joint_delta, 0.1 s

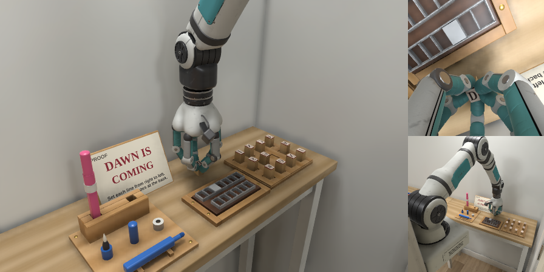R joints -7 58 83 0 38 -13, 661 80 40, 0 0 -100, 94 34 0, 11, tips 0 -15 146, 10 -4 141, 7 8 143, -7 13 145, -15 -5 144. Torso joints 767. Base. Camera 118 361 420, 78 -43 -45, -47 -88 1

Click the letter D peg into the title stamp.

R500498500500502500489t500520487i484506488m486483484r513474479l521506484 B500500500
